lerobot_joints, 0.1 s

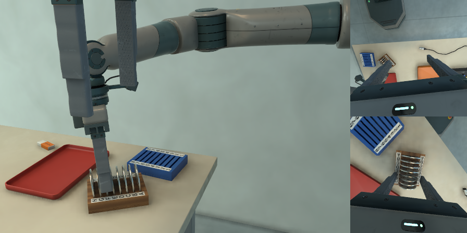R joints 87 3 -95 62 98 -83 30, 673 62 51, -12 8 -99, -47 87 13, 82. L joints 118 47 -97 106 112 -98 59, 551 265 311, 0 0 -100, 0 100 0, 128. Torso joints 654. Camera 360 653 426, 24 -91 -34, -97 -25 0
{"right_j1.pos": 87.1, "right_j2.pos": 3.3, "right_j3.pos": -95.0, "right_j4.pos": 62.4, "right_j5.pos": 97.8, "right_j6.pos": -83.3, "right_j7.pos": 29.7, "right_grip.pos": 64, "left_j1.pos": 117.9, "left_j2.pos": 47.4, "left_j3.pos": -96.7, "left_j4.pos": 106.1, "left_j5.pos": 111.8, "left_j6.pos": -98.1, "left_j7.pos": 59.2, "left_grip.pos": 100, "t1.pos": 654.5}

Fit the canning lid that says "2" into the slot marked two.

{"right_j1.pos": 86.8, "right_j2.pos": 3.3, "right_j3.pos": -95.1, "right_j4.pos": 62.4, "right_j5.pos": 97.6, "right_j6.pos": -83.0, "right_j7.pos": 29.7, "right_grip.pos": 64, "left_j1.pos": 117.9, "left_j2.pos": 47.4, "left_j3.pos": -96.7, "left_j4.pos": 106.1, "left_j5.pos": 111.8, "left_j6.pos": -98.1, "left_j7.pos": 59.2, "left_grip.pos": 100, "t1.pos": 654.4}
